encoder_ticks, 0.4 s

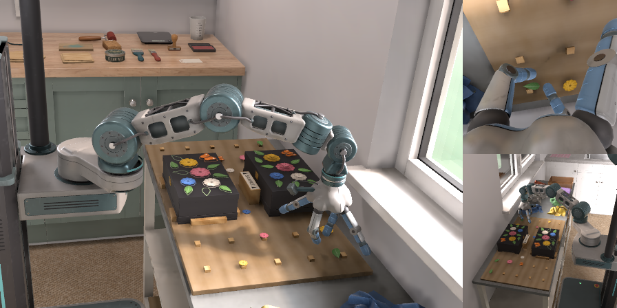R joints 58 -36 60 49 -10 71 -49, 641 -313 65, 0 6 -100, 81 58 4, 26, tips 0 -22 158, 124 0 138, 0 23 157, -124 0 138. Torso joints 535. Base. Camera 45 -1431 837, 26 87 -42, 96 -26 7
2707,1643,2730,2611,1934,2860,1495,26,0,-22,158,124,0,138,0,23,157,-124,0,138,535,0,0,2048

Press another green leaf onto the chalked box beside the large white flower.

2654,1705,2762,2548,1942,2854,1534,26,0,-23,157,124,0,138,0,23,157,-124,0,138,535,0,0,2048
